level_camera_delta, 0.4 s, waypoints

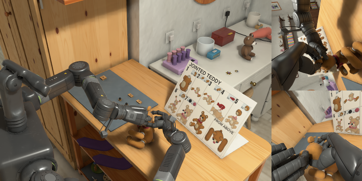R 51 882 944, -86 28 44, 46 0 89, 37, tips 19 13 124, 19 85 125, 6 45 63, -10 43 56, -22 41 51. L 27 845 917, 35 56 75, -89 -4 45, 5, tips 14 -35 124, 24 -55 125, 7 -56 125, -10 -43 56, -22 -42 51. Base. Camera 1028, 0 61 80, 100 1 0

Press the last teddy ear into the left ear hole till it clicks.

R499499498500500500486t507546484i501452485m500499500r500500500l500500500 L502504503499495498495t507459477i495520490m498521488r500501500l500500500 B500500500
